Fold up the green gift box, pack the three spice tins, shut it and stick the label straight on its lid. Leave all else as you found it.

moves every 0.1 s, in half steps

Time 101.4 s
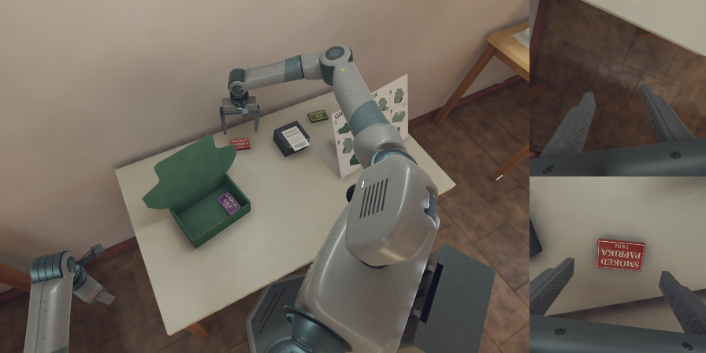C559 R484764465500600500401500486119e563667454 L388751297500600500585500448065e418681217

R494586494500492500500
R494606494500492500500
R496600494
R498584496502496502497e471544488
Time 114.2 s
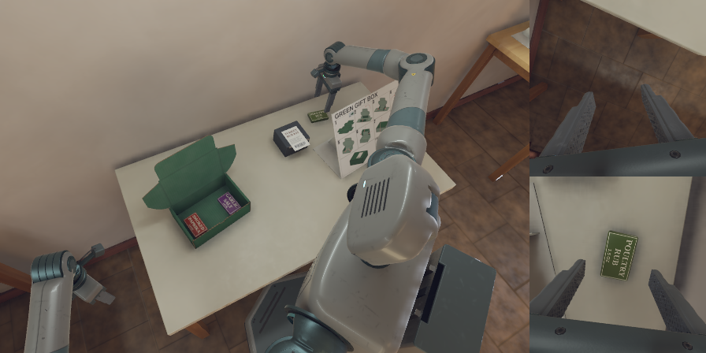C559 R575765509500600500464500593089e624665447 L389751297500600500585500448065e418681217

R504588500500510500500
R504606500500510500500
R504600500502508500500
R504580498502504500496
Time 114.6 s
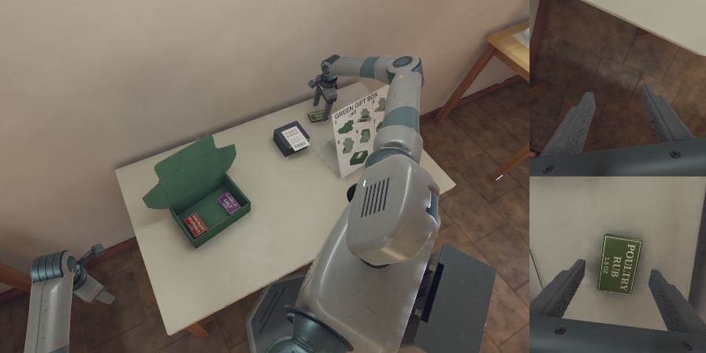C559 R575779509500600499469501595089e618670449 L389751298500600500585500448065e418681217

R502552498502502500500
R504532498
hold
hold
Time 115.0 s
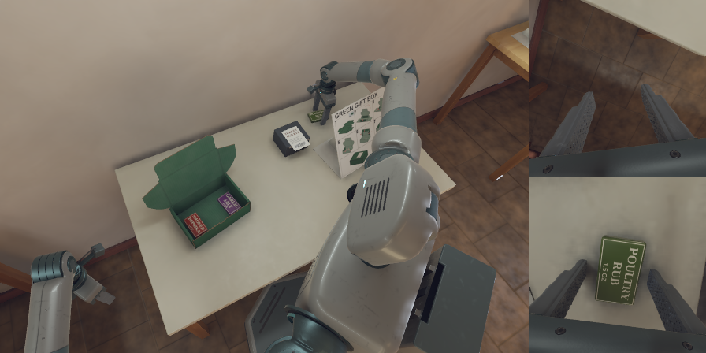C559 R575787509500600500470500595085e615673450 L389751297500600500585500448065e418681217

hold
R500498498500500500490
hold
R500496496500500500467
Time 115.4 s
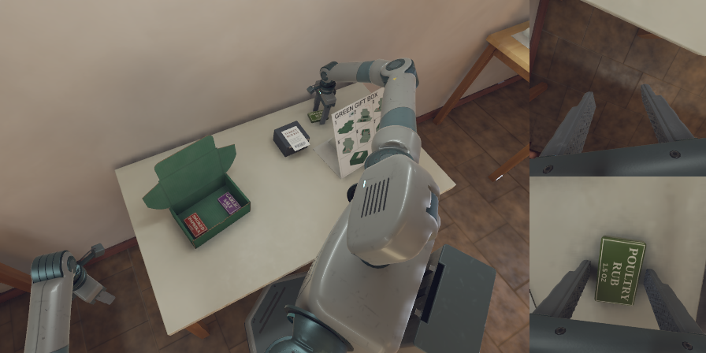C559 R575787509500600500470500595060e615673450 L389751297500600500585500448065e418681217

hold
hold
hold
R500492498
R500474498
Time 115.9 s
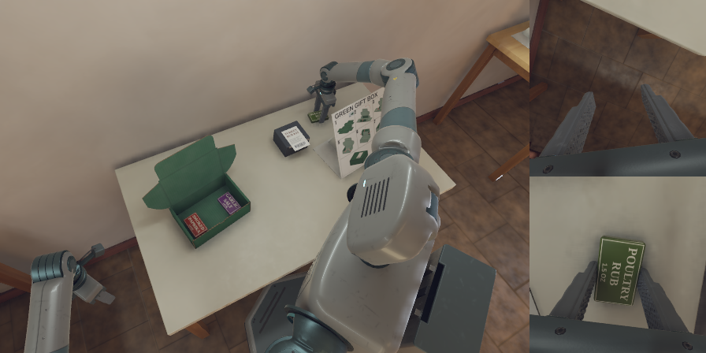C559 R575787509500600500470500595055e615673450 L389751298500600500585500448065e418681217

R500448498
R502410498
R502384498
R502382498
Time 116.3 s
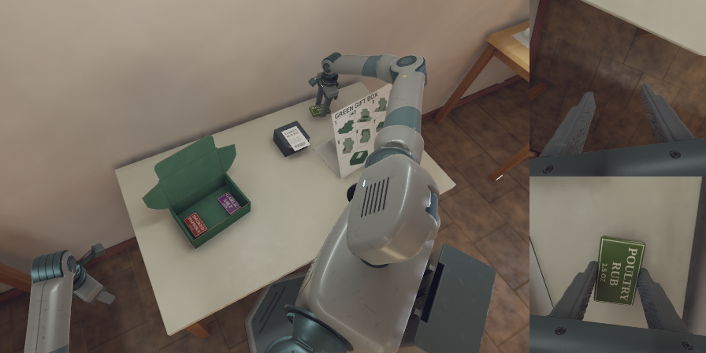C559 R575774509500600500470500595055e620669448 L389751298500600500585500448065e418681217

R500400498
R500436498
hold
R500486498
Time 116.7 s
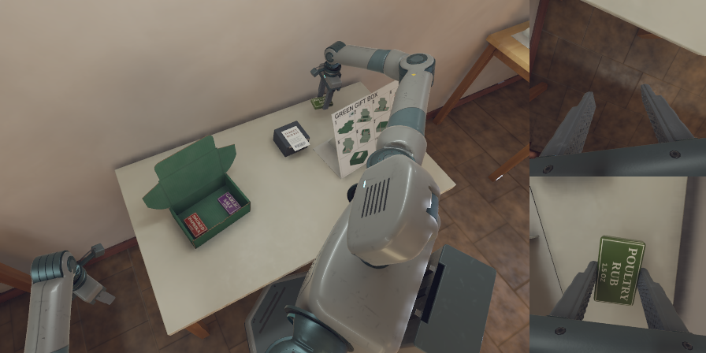C559 R575764509500600500469500595055e625665447 L389751297500600500585500448065e418681217

hold
hold
hold
R476494480500504500500
R449490462500506500500
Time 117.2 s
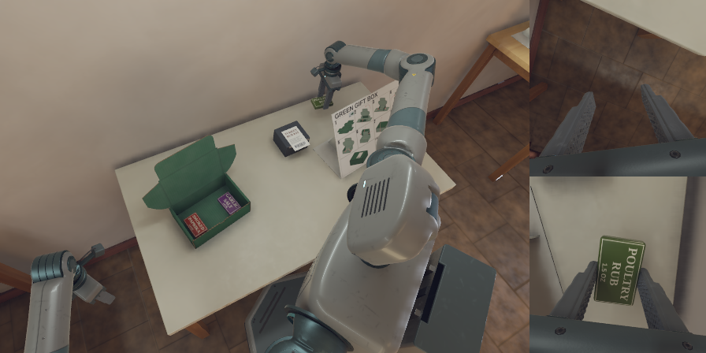C559 R575764509500600500470500595055e625665447 L389751297500600500585500448065e418681217

R411486435500510500500
R385482417500512500500
R370480400500516500500e463502517
R367480392500520500500e457500517
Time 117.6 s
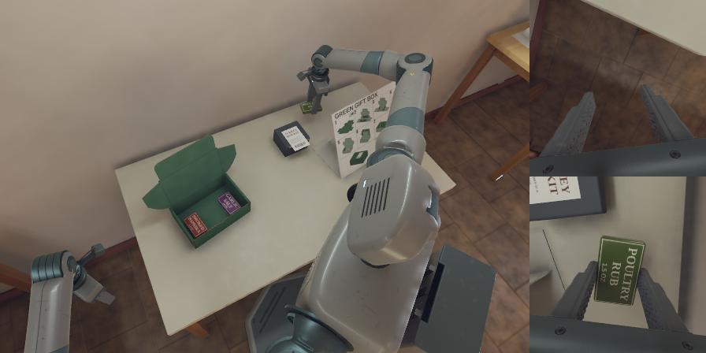C559 R559762498500600500476500597055e622666448 L389751297500600500585500448065e418681217

R374480381500524500500e455498518
R382482373498528502500
R393486364498532502500
R400488355498534502500
